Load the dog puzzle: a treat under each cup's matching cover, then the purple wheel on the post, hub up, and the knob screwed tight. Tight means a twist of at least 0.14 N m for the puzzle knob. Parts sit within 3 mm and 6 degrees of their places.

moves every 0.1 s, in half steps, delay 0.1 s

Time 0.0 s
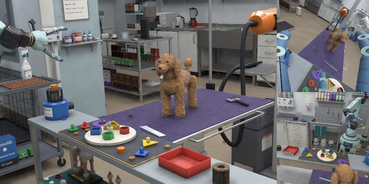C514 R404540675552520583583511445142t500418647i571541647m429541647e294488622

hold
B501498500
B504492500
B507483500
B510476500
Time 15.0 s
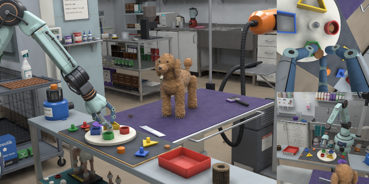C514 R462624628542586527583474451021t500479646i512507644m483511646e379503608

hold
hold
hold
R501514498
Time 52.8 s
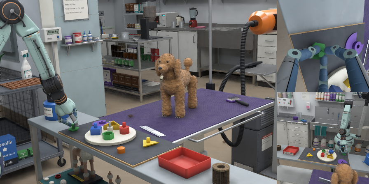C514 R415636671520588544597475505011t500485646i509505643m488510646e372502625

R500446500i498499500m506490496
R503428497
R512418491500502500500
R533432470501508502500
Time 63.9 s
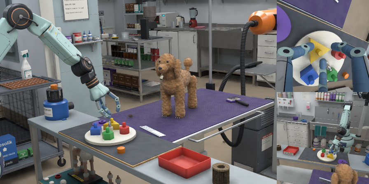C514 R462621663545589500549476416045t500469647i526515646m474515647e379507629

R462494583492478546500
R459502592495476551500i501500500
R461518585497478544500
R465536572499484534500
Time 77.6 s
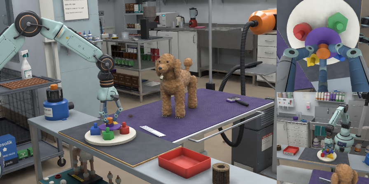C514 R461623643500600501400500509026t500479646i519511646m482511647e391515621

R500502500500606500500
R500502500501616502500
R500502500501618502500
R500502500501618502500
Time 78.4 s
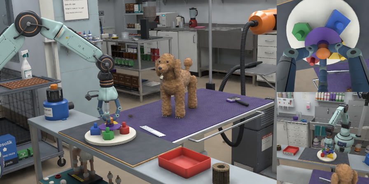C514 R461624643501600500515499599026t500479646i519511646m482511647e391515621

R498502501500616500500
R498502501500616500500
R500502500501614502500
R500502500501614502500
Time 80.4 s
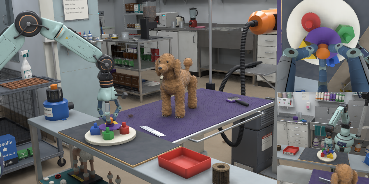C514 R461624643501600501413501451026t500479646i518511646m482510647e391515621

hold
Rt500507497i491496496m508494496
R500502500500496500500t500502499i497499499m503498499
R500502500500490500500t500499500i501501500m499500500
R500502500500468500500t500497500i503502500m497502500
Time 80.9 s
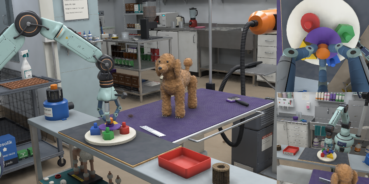C514 R461624643501600501412501452027t500478646i519511646m482510647e391515621

R500502500500440500500t500495500i504502500m496503500
R500500500500412500500t500494500i506503500m494504500
R500498500500394500500t500496500i503502500m496503500
R500498500499386498500
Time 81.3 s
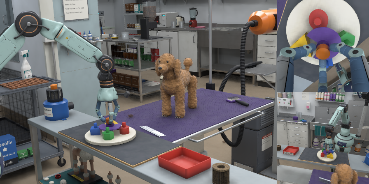C514 R461624643500600501440501420037t500473646i523513646m477513647e391515621

R500500500499382498500
R500500500500382500500
R502498499500382500500
R502498499500382500500
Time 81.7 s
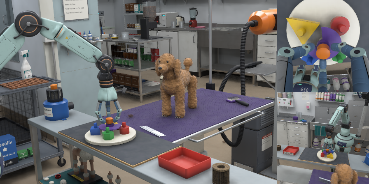C514 R461624643500600501521500402041t500471646i524515646m475514647e391515621

R500500500500382500500
R500500500500382500500
R500500500499382498500
R500500500499382498500
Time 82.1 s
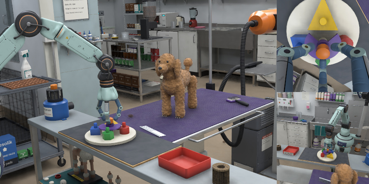C514 R461624643500600501589500455041t500471646i524515646m475514647e391515621

R500500500500382500500
R500500500500382500500
R500500500500382500500
R500500500500382500500
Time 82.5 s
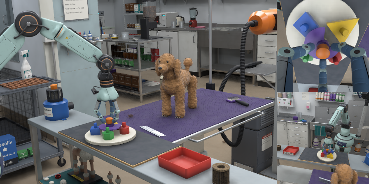C514 R461624643501600501591499540041t500471646i524515646m475514647e391515621

R500500500499382498500
R500500500499384498500
R500500500500382500500
R500500500500384500500
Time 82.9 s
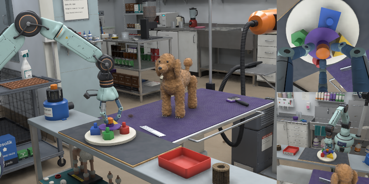C514 R461624643501600501526499596041t500471646i524515646m475514647e390515621

R500500500499382498500
R500500500499380498500
R500500500499382498500
R500500500499382498500
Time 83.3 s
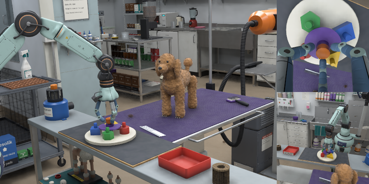C514 R461624643500600501442500582041t500471646i524515646m475514647e391515621

R500500500498386501500
R500500500498400501500
R500500500500424500500
R500500500500456500500
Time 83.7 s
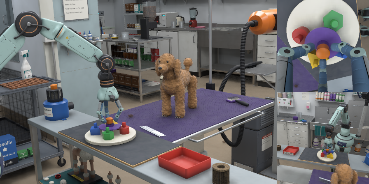C514 R461624643500600500401500513041t500471646i524515646m475514647e391515621

R500500500500486500500
hold
hold
Rt500504501i497498501m505497500
hold
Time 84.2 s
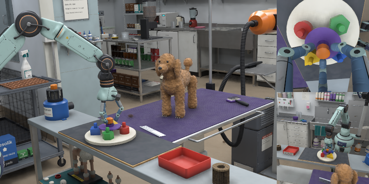C514 R461624643500600500400500493041t500471646i524515646m475514647e391515621

Rt500505500i497497500m505497500
Rt500506500i495497500m505497500
Rt500506500i495497500m505497500
Rt500503500i495497500m501500500
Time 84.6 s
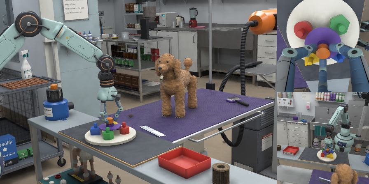C514 R461624643500600500400500493030t500477647i521512647m480511647e391515621

Rt500504498i496498498m505497498
Rt500507496i492495495m510494495
R500502500500504500500i492495495
R500500500500530500500t500507497
R500500500500560500500
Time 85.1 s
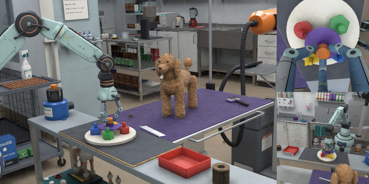C514 R461624643500600500400500495027t500479647i519511646m481511647e391515621

R500500500500590500500
R500500500500608500500
R500500500500614500500t500508497i490496496m509493495
R500500500500618500500t500509497i489496496m510492495
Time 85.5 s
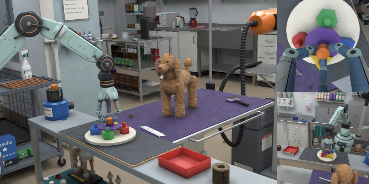C514 R461624643500600500416500553027t500479646i519510646m482511647e391515621

R500500500500618500500t500510496i488495495m511491494
R498500501501618502500
R498500501501618502500
R500500500500620500500i488495495
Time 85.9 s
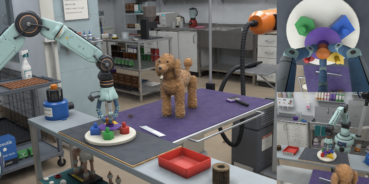C514 R461624643500600500487500599026t500479647i519510646m482511647e391515621

R500500500500620500500
R500500500502616499500
R500500500502616499500
R500500500501618502500
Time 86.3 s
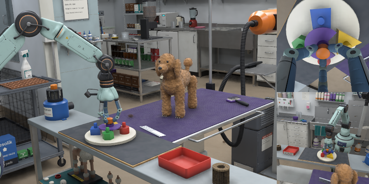C514 R461624643501600500569499572026t500479647i519510646m482511647e391515621

R500500500501618502500
R500500500500618500500
R500500500500618500500
R500502500500618500500
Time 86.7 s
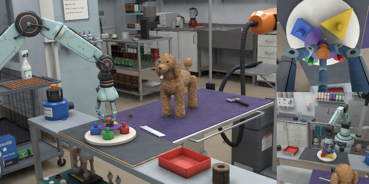C514 R461624643500600500600500493026t500479647i519511646m482511647e391515621

R500502500500618500500
R500500500502618499500
R500502500502618499500
R500502500501618502500
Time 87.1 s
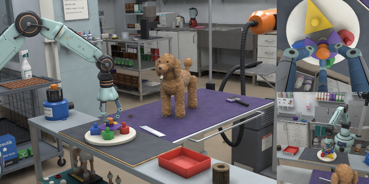C514 R461624643501600501557500418026t500479647i519511646m482511646e391515621

R500500500501618502500
R500502500500616500500
R500502500500618500500
R500502500500616500500
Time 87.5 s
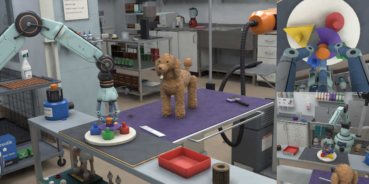C514 R461624643500600501474501403026t500479647i519510646m482511646e391515621

R500502500500600500500
R500502500500576500500
R500502500501544502500
hold
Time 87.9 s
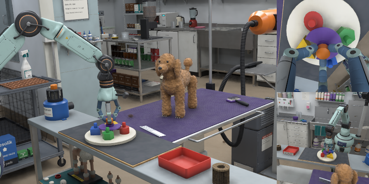C514 R461624643501600501416501446026t500479647i519510646m482511646e391515621

R500502500500502500500
hold
hold
R500502500500498500500t500507497i491497496m508494496
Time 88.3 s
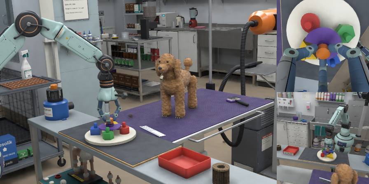C514 R461624643501600501412501452026t500479647i519510646m482511646e391515621

R500502500500490500500t500502499i497499499m503498499
R500500500500468500500t500499500i501500500m499500500
R500500500500442500500t500497500i503501500m498502500
R500502500500412500500t500495500i504502500m496503500
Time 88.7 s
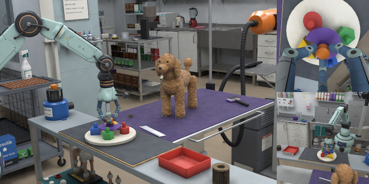C514 R461624643500600501421501439029t500478647i520511646m480511647e391515621

R500502500499392498500t500494500i506503500m495504500
R500500500499384498500i504502500
R500498500500384500500t500498500i502501500m498501500
R500498500500384500500
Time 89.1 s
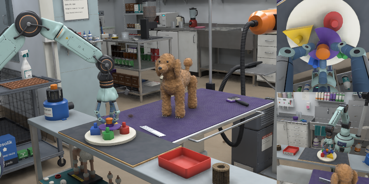C514 R461624643501600501489501401041t500471647i525514646m476514647e391515621

R500500500499382498500
R500500500499382498500
R500500500500384500500
R500500500500384500500
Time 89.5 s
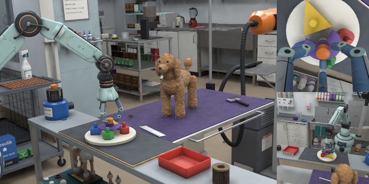C514 R461624643501600501570500428041t500471647i525514646m476514647e391515621

R502500499500382500500
R500500500500382500500
R500500500499382498500
R500500500499384498500
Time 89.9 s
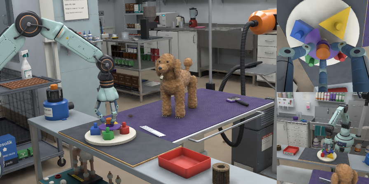C514 R461624643500600501600500508041t500471647i525514646m475514647e391515621

R500500500500382500500
R500500500498380501500
R500500500499382498500
R500500500499382498500
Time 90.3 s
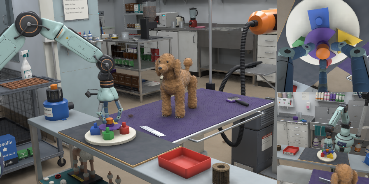C514 R461624643500600500557499582041t500471647i525514646m475514647e391515621

R500500500500382500500
R500500500500384500500
R500500500499382498500
R500500500499380498500
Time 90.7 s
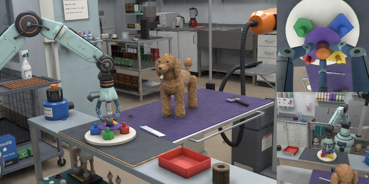C514 R461624643500600501473499596041t500471647i525514646m475514647e391515621

R500500500500380500500
R500500500498384501500
R500500500499388498500
R500500500499400498500
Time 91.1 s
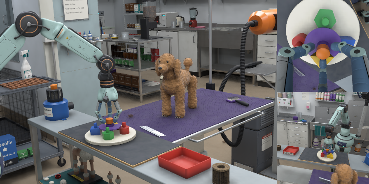C514 R461624643500600500408500539041t500471647i525514646m475514647e391515621

R500500500500424500500
R500500500500456500500
hold
hold
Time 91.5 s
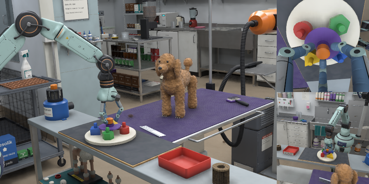C514 R461624643500600501400500493041t500471647i525514646m475514647e391515621

hold
Rt500505500i496498500m505497500
hold
Rt500505500i496498500m505497500
Rt500505500i496498500m505497500
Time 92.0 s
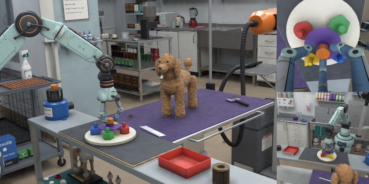C514 R461624643500600501400501494033t500476647i522512646m479512647e391515621

Rt500505500i496498500m505497500
Rt500501499i496498500m500500499
Rt500502499i499499500m503498499
Rt500506498i495497498m508495497
Rt500509497i492496496m511493495
Rt500508497
